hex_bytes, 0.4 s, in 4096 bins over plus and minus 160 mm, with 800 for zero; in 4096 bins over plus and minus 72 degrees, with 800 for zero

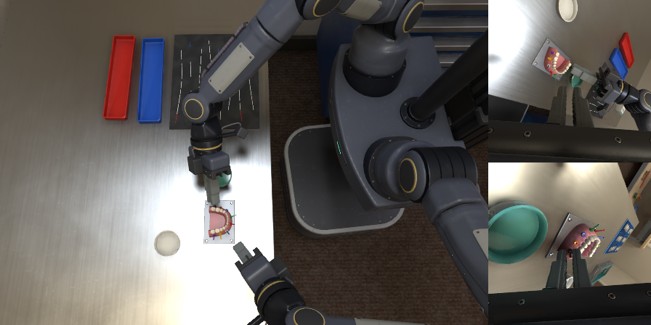R -73 823 164, 7 64 -76, 55 -66 -51, 7. L -5 701 35, -40 71 57, -41 -70 58, 8. Camera 860, 0 96 29, 100 0 0

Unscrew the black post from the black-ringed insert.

80580280480080079BF6F800800800800800800EB2
